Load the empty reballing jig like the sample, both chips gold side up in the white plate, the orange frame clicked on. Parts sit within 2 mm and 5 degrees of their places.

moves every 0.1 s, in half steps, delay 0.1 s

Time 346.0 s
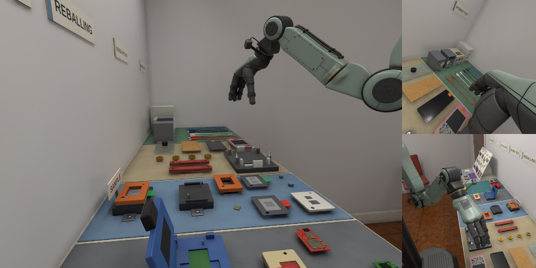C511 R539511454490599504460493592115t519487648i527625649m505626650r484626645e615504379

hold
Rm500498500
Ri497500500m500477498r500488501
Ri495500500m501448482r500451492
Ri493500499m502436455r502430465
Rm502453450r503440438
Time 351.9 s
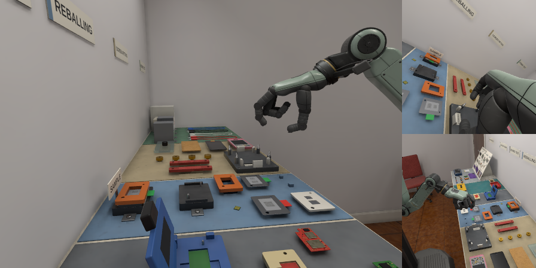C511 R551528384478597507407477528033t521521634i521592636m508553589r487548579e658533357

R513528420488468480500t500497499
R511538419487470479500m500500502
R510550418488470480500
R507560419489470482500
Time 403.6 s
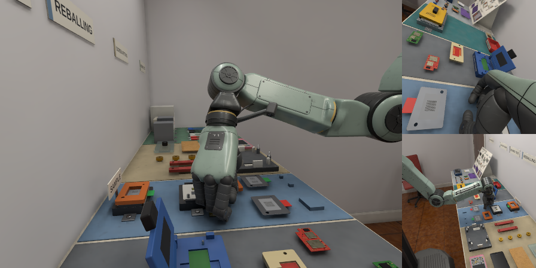C511 R514561343511598514463518409008t522537629i524575631m508552589r486549580e598518361

R497486498495492502500
R496486495491482500500
R492490493489474499500
R490496490487470499500
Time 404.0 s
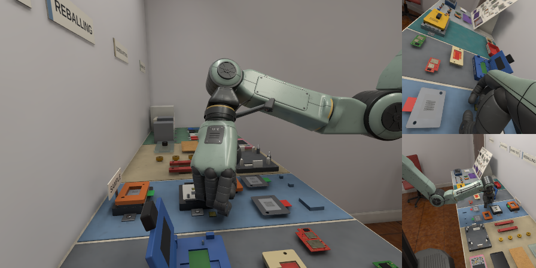C511 R514558343510599512470514406008t522537629i524575631m508552589r486549580e596516362

R491498488487472499500
R492498491488476500500
R493500492491482500500
R494500494494488499500
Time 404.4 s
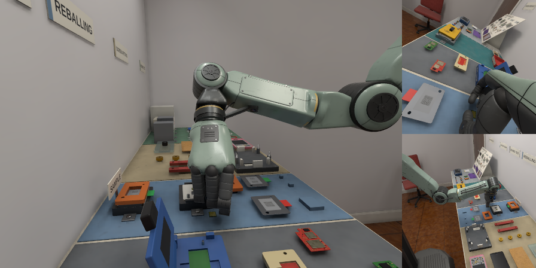C511 R512557340509600504490505401008t522537629i524575631m508552589r486549580e589512363

R496500495497492501500
hold
hold
R500500500498500499500
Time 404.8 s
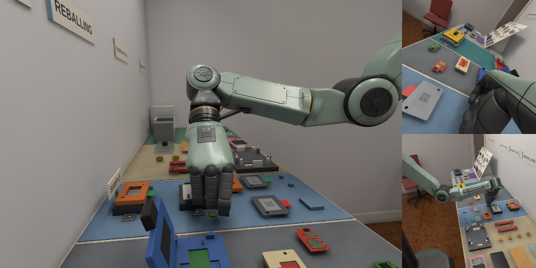C511 R511557339508600502497503400008t522537629i524575631m508552589r486549580e587510363

R500500500
R500500500500500500500
hold
R500498500500504500500
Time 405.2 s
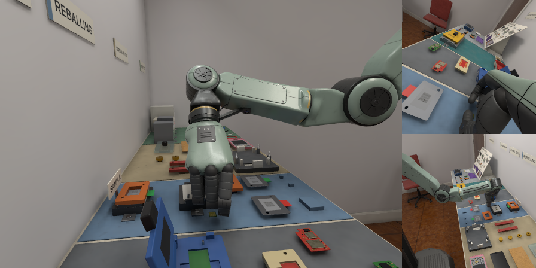C511 R511557339509600502497502400008t522537629i524575631m508552589r486549580e587510363

R500498500500508500500
R500498500500514500500
R497500501502520501500
R496498500502528501500
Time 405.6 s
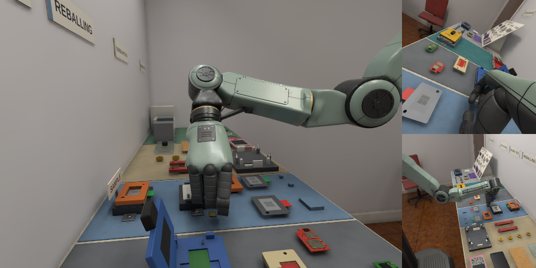C511 R511557339509600501491502400008t522537629i524575631m508552589r486549580e588511363

R497500501500534500500
R497500501499534502500
R497500501501534503500
R496500500502534501500
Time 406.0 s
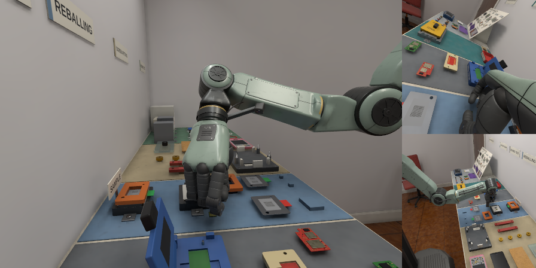C511 R510557339508600500468502405008t522537629i524575631m508552589r486549580e594515363

R497500498502534501500
R498500499501534503500
R497500501501534503500
R497500501502534501500
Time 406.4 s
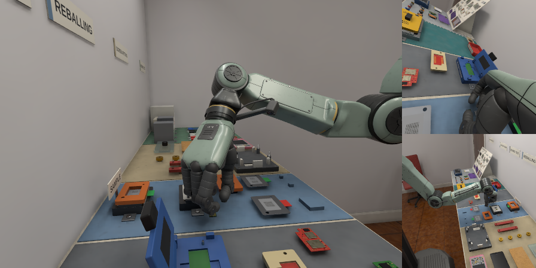C511 R509557339507600499444503417008t522537629i524575631m508552589r486549580e601519362

R498500499502534501500
R498500499501534503500
R497500498501534503500
R496500500500536500500
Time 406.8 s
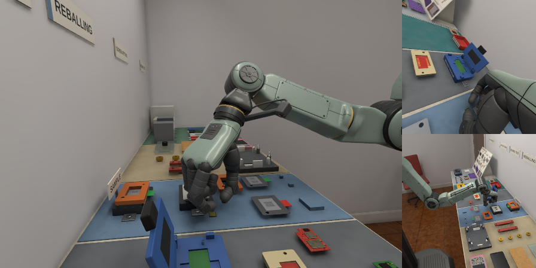C511 R508557339506600498427503432008t522537629i524575631m508552589r486549580e607523361

R497500501500534500500
R497500501502534501500
R498500499502534501500
R497500498502530501500
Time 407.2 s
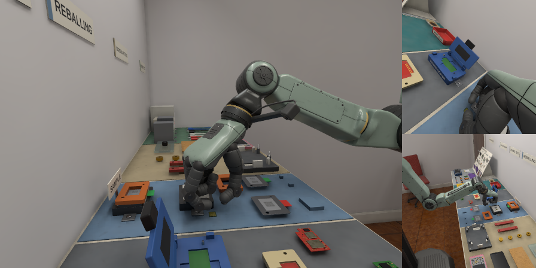C511 R507557339505600496410503457008t522537629i524575631m508552589r486549580e612525359

R497500498502524501500
R498500499502518501500
R500500500502512501500
R500500500500506500500
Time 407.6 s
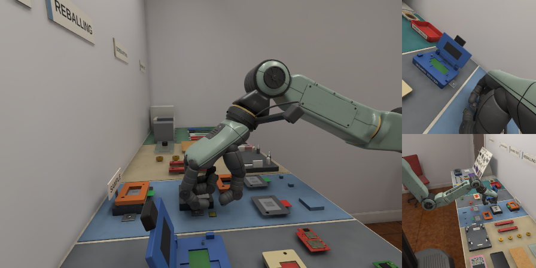C511 R507557339504600497403503475008t522537629i524575631m508552589r486549580e614526357

R500500500500504500500
hold
hold
R498512499500498500500
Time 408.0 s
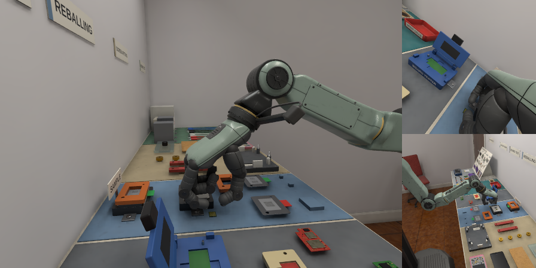C511 R507557339503600497402503479008t522537629i524575631m508552589r486549580e615526357

R497522501
R499524502499498502500
R500520500
R500514500
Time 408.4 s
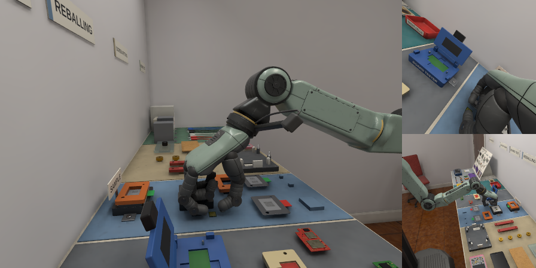C511 R506560339503600497402502478008t522537629i524575631m508552589r486549580e615526357

R500510500
hold
hold
Rt500502500i500498500
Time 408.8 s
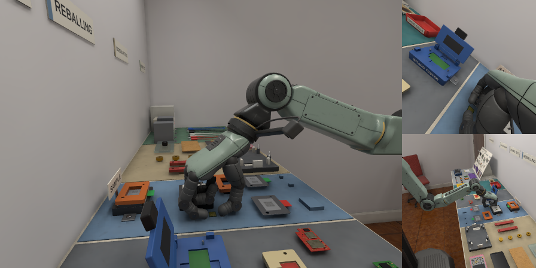C511 R506562339502600496403501478008t522537629i524575630m508552589r486549580e616527357

Rt500505500i500495500
hold
Ri501495500
Rt500502500i501495500
Rt500502500
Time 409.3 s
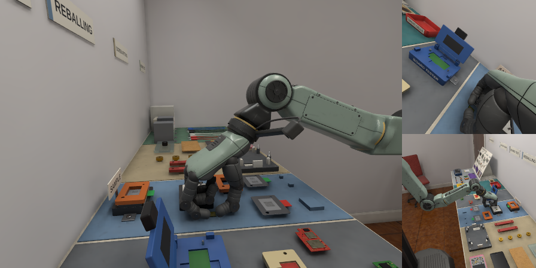C511 R506562339502600496402501478000t522542629i524570630m508552589r487549579e616527357

Rt500500499i500499499
R502506501m500500497r500500497
Rt500503498i500497499m500500496
Rt500503499r500500496
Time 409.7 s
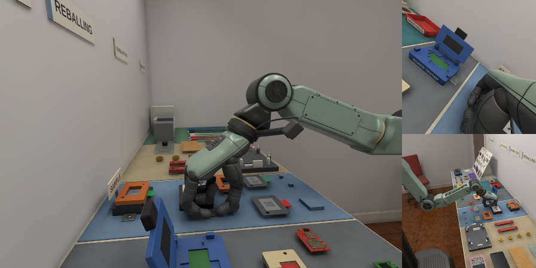C511 R506562339502600496402501478000t522541629i525569630m508552589r487549579e616527357

Rm500500497r500500497
hold
Rm500501497r500501498
hold
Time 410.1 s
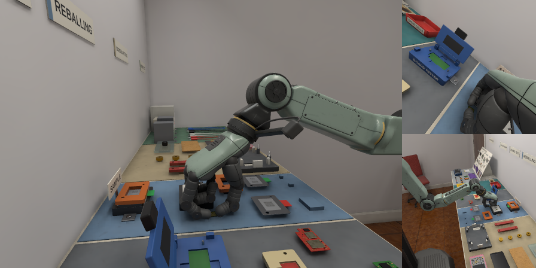C511 R506562339502600496403501478000t522541629i524569630m508552585r487549575e616527357

R502502501
R502500501
R504498498501500498500
R507494495
R509494496500502500500
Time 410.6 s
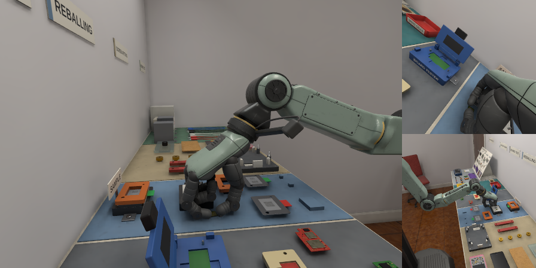C511 R506562338503600496403502478001t522541629i524569631m508553582r486550573e616527357

R511494497500506500500
R515496494500514500500
R515496494500524500500
R515498494500528500500
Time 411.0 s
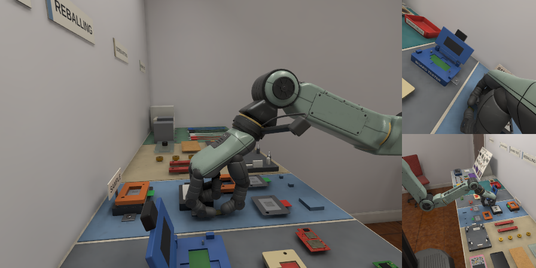C511 R509561338503600496401502483001t522541629i524569631m508553582r486550573e619528356

R516502495500526500500
R514504496500518500500
R509504496500510500500
R505504498
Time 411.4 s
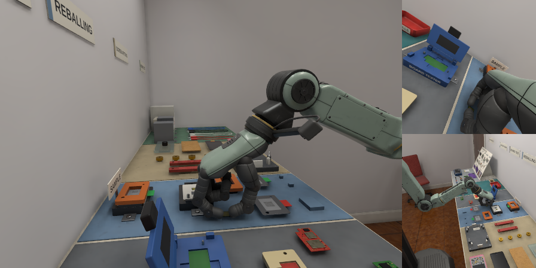C511 R512561337502600495400502502001t522541629i524569631m508553582r487550573e623529355

R503506499
R500506500
R500506500t501502499
Rt500501500i500499500
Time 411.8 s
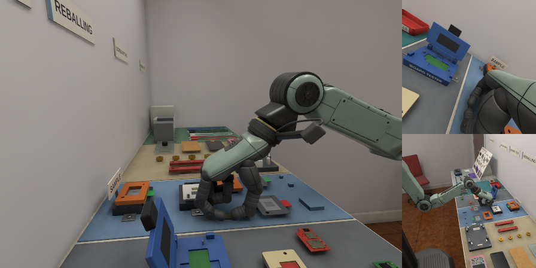C511 R513562336502600496400502503001t522541629i524569631m508553582r486550573e624529355

Rt500500499i500501500
Rt500499500
Ri500502501
R500502500t500498500i500502501
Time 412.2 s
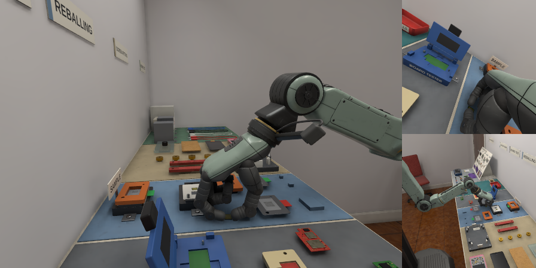C511 R513562336501600496400502503002t522541629i524569630m508553582r486550573e624529355

Rt500496500i499505501
Rt500496500i499507501
Rt500498500i499507501
Ri499506501
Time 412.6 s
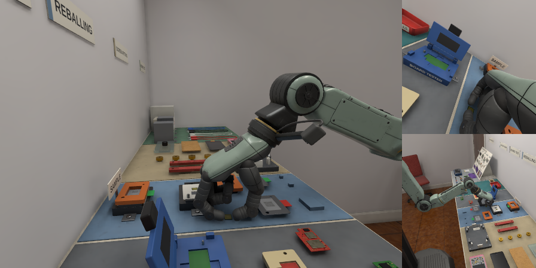C511 R513562336502600496400502503006t522537629i524572630m508553582r486550573e624529355

Ri499505501
R500498500
R500494500i499503502
R497492501500494500500
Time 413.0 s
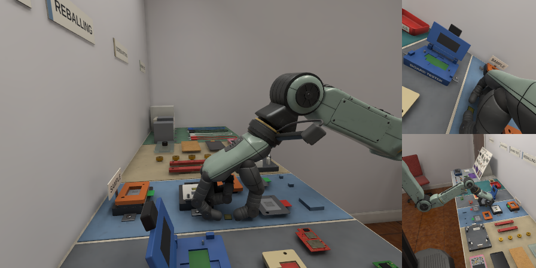C511 R513562336502600496400502503009t522537629i523577630m508553582r487550573e624529355

R497490501500484500500i500499500m500500501r500500501
R500492500498474499500i500498499m500499504r500499503
R500494500498468499500i500498499m500499505r500499505
R500494500498464499500i500498499m500500505
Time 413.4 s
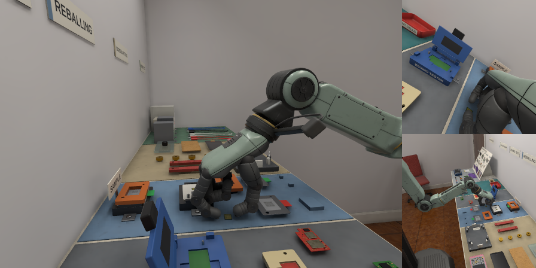C511 R513561336502600496400502492009t522537629i523577631m508553584r487549574e623529356

R498494499498464499500r500500503
R497496501500464500500m499500502
R500496500499464497500r500500501
R500496500499464497500m500500501
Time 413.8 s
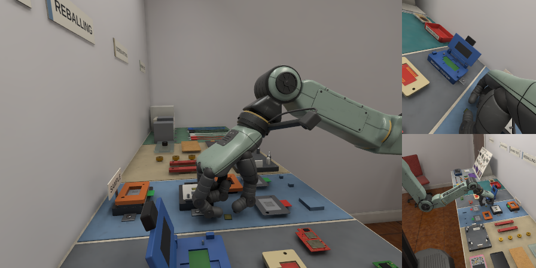C511 R513560336504600496406502465008t522537629i524576630m508553588r487549579e619528357

R500496500498464499500
R499496502498464499500
R499494502498464499500
R499496502498464499500
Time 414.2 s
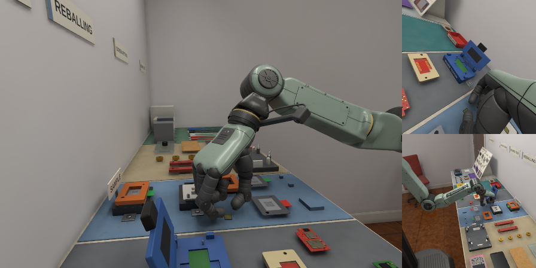C511 R513559336506600497420503440008t522537629i524576630m508552589r487549579e613526359

R497496501498464499500
R497498501498464499500
R499498502499464497500
R498498503499464497500
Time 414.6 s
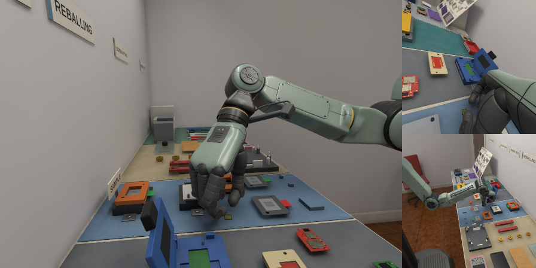C511 R512558337507600498440502420008t522537629i524576630m508552589r487549579e606522361

R498498503498464499500
R498498503500464500500
R496498502500464500500
R496498502498468499500
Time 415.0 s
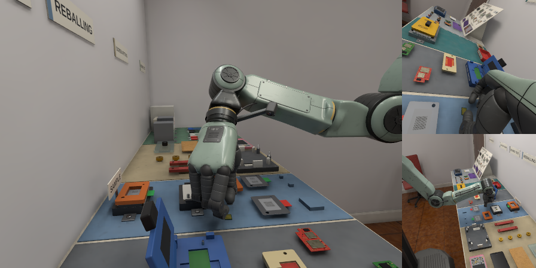C511 R512558337508600500464503407008t522537629i524576630m508552589r487549579e598518362

R498500503499474497500
R498500503501480498500
R499498502500486500500
R500500500
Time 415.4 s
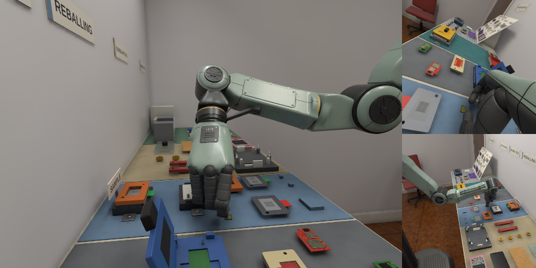C511 R512557338509600501484502401008t522537629i524576630m508552589r487549579e591513363

R500500500500498500500
R500500500500498500500
hold
hold
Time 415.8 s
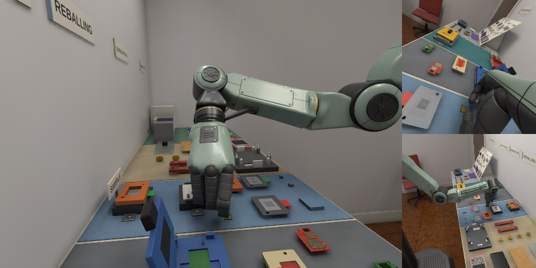C511 R511557338509600501488502401008t522537629i524576630m508552589r487549579e590512363

R504510498500498500500
R506520497500496500500
R505522496
R502518497500498500500
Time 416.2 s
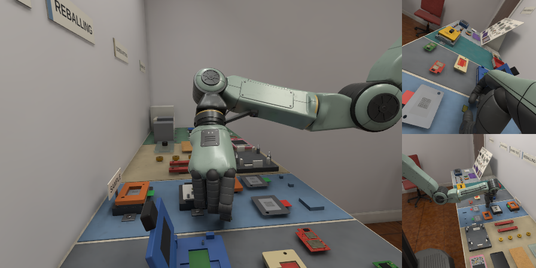C511 R512560338509600501490502401008t522537629i524576630m508552589r487549579e590513363

R501514498
R500510500
hold
Ri500500501
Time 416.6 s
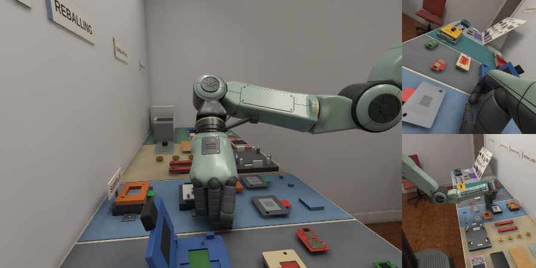C511 R512562337509600501490502400008t522537629i524575630m508552589r487549579e590513363

Rt500501500i500499501
Rt500504500i500496501
hold
Ri500495500
Rt500503500i501495500
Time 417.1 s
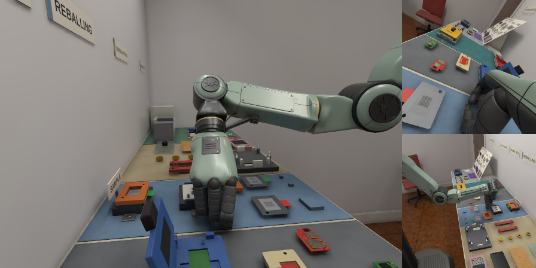C511 R512562337509600501491502400004t522540629i524573631m508552589r487549579e590513363

Ri501495500
Rt500499500i500499500
Rt500499499i500499499m500500498r500500498
Rm500500497r500500497
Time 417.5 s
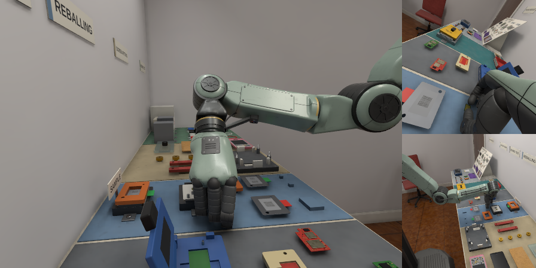C511 R512562337509600501490502400003t522540629i524572631m508552589r487549579e590513363

Rt500501500i500498500m500500497
Rm500500498r500500498
Rt500501500m500500498
hold
R501504503
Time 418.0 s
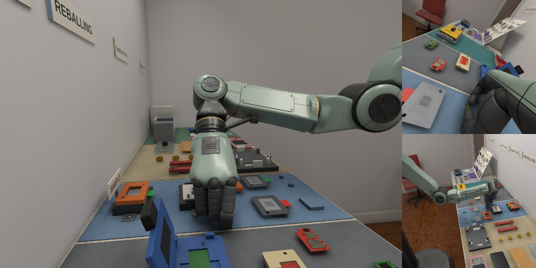C511 R512562337509600501490502400003t522540629i524571630m508553585r487549576e590513363

R501498503
R501492503500502500500
R502484501500508500500i500498499
R500480500500516500500
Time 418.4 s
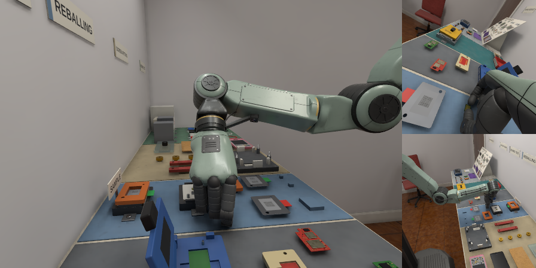C511 R512561337509600501489502401003t522540629i524571631m508553585r487549576e591513363

R500478500500526500500
R499476502500532500500
R494476506500536500500
R491482511500536500500
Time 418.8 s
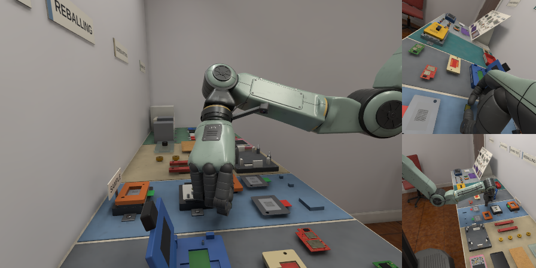C511 R512556338509600499469502405003t522540629i524571631m508553585r487549576e595516363

R488488514500536500500
R486492513500536500500
R485494514500536500500
R487496515500536500500
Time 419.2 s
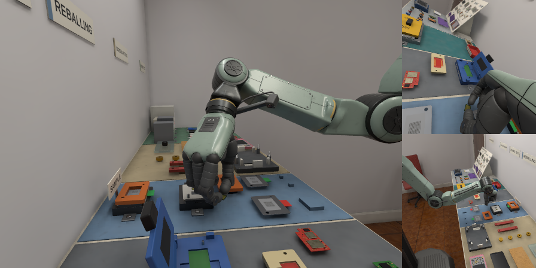C511 R509553340508600497444502417003t522540629i524571631m508553585r487549576e599519363

R488498514500536500500
R486498513500536500500
R485500514500536500500
R487500515502534501500
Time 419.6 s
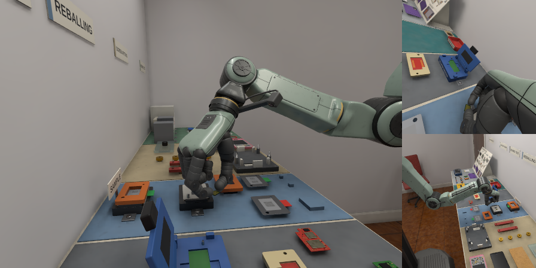C511 R506553343508600494423502436003t522540629i524571631m508553585r487549576e603521363

R488500514502534501500
R486500513502536501500
R485502514500536500500
R484502516499536502500
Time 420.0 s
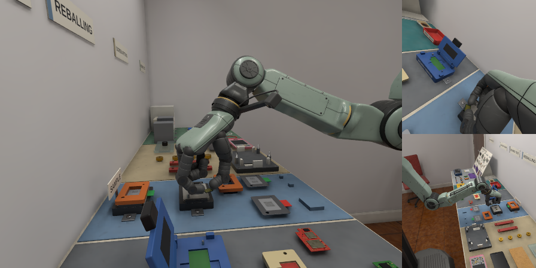C511 R503553347506600493409503459003t522540629i524571631m508553585r487549576e606522362

R483502518501536503500
R484502516502536501500
R485504514500532500500
R488506514500526500500
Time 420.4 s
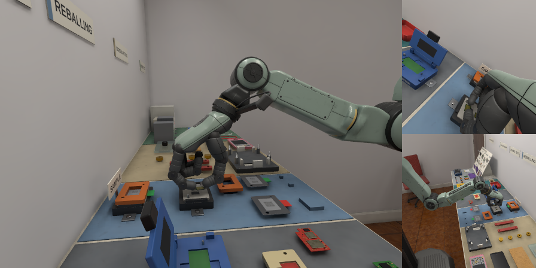C511 R499553350504600491402502482003t522540629i524571631m508553585r487549576e608523361

R491508511502518501500
R494510506502512501500
R497510501
R500506500
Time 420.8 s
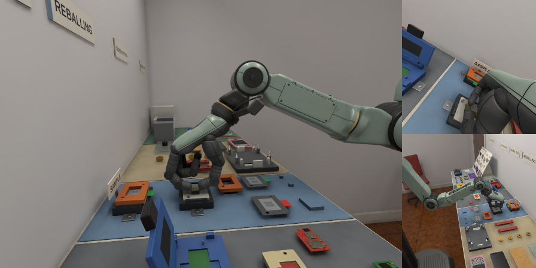C511 R497555352502600491400502498003t522540629i524571631m508553585r487549576e608523360

R500502500500500500500
hold
R500500500
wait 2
R497500505500496500500
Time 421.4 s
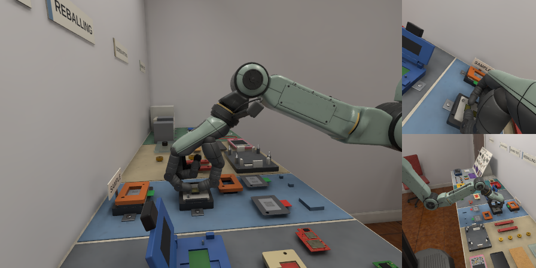C511 R497556352502600491400502498003t522540629i524571631m508553585r487549576e608523360

R495502509500494500500
R496504507500496500500
R498504503500498500500
R500504500
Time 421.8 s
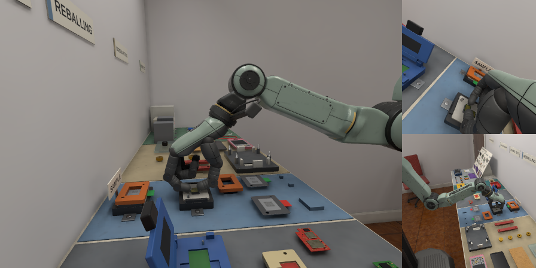C511 R496557354502600491400502495003t522540629i524571631m508553585r487549576e608523361

R502504501
R502504501t500501500i500499500
R500502500t500499500i500501500
hold
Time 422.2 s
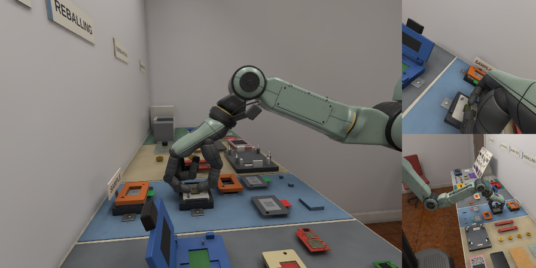C511 R496557354502600491400502495003t522540629i524571631m508552585r487549576e608523361

Rt500498500i500502500
Rt500498500
Rt500496500i499504500
hold
Rt500498500i499504500
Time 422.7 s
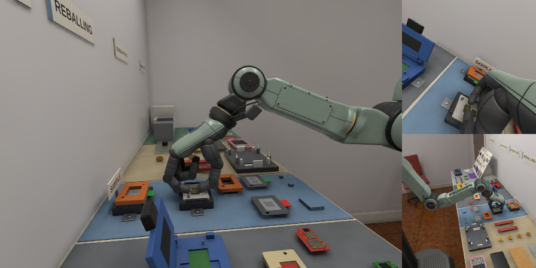C511 R496557354502600491400502495005t522538629i524572630m508553585r487549576e608523361

hold
R500500500500498500500t500501500
R504500500499490502500m500500505r500500504
R510500499500484504500i500499500m500500503r500500502
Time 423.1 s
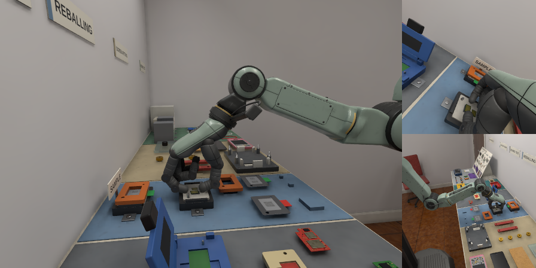C511 R496557354502600491400502495010t522536629i524576630m508552585r487549576e608523361

R508500498501488503500m500500501r500500501
R505500498m500500498r500500498
R503500499i500499500m500500498
R503500499i500500501m500500503r500500502
